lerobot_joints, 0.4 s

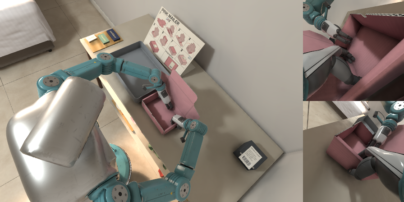R joints 58 26 -47 78 77 -79 -55, 538 -124 820, 1 -4 -100, 4 100 -4, 4, tips 17 38 123, 23 56 124, 5 57 123. L joints 78 22 -82 71 92 -48 -56, 582 34 822, 24 -1 -97, 2 100 0, 64, tips 15 -7 124, 21 -86 125, 4 -86 126. Torso joints 262. Base. Camera 165 -243 1767, 33 32 -89, 81 -59 9
{"right_j1.pos": 58.1, "right_j2.pos": 26.3, "right_j3.pos": -46.5, "right_j4.pos": 77.8, "right_j5.pos": 76.8, "right_j6.pos": -78.6, "right_j7.pos": -54.9, "right_grip.pos": 4, "right_thumb_x.pos": 16.6, "right_thumb_y.pos": 37.8, "right_thumb_z.pos": 122.7, "right_index_x.pos": 22.9, "right_index_y.pos": 55.9, "right_index_z.pos": 124.2, "right_middle_x.pos": 4.6, "right_middle_y.pos": 57.2, "right_middle_z.pos": 123.3, "left_j1.pos": 77.9, "left_j2.pos": 22.4, "left_j3.pos": -82.3, "left_j4.pos": 71.4, "left_j5.pos": 92.2, "left_j6.pos": -48.2, "left_j7.pos": -56.0, "left_grip.pos": 67, "left_thumb_x.pos": 14.7, "left_thumb_y.pos": -7.0, "left_thumb_z.pos": 124.2, "left_index_x.pos": 20.9, "left_index_y.pos": -86.4, "left_index_z.pos": 125.2, "left_middle_x.pos": 4.2, "left_middle_y.pos": -86.3, "left_middle_z.pos": 125.6, "t1.pos": 262.2, "forward.pos": 0.0, "left.pos": 0.0, "turn_left.pos": 0.0}

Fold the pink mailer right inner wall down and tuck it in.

{"right_j1.pos": 57.9, "right_j2.pos": 26.5, "right_j3.pos": -46.6, "right_j4.pos": 78.3, "right_j5.pos": 76.7, "right_j6.pos": -78.6, "right_j7.pos": -54.7, "right_grip.pos": 0, "right_thumb_x.pos": 18.2, "right_thumb_y.pos": 61.8, "right_thumb_z.pos": 111.6, "right_index_x.pos": 19.6, "right_index_y.pos": 40.7, "right_index_z.pos": 117.7, "right_middle_x.pos": 4.7, "right_middle_y.pos": 52.6, "right_middle_z.pos": 121.4, "left_j1.pos": 78.0, "left_j2.pos": 22.8, "left_j3.pos": -82.5, "left_j4.pos": 72.2, "left_j5.pos": 91.8, "left_j6.pos": -48.0, "left_j7.pos": -55.3, "left_grip.pos": 67, "left_thumb_x.pos": 14.3, "left_thumb_y.pos": -7.5, "left_thumb_z.pos": 124.2, "left_index_x.pos": 20.9, "left_index_y.pos": -85.9, "left_index_z.pos": 124.9, "left_middle_x.pos": 3.2, "left_middle_y.pos": -85.3, "left_middle_z.pos": 124.6, "t1.pos": 262.1, "forward.pos": 56.1, "left.pos": 0.4, "turn_left.pos": -0.5}
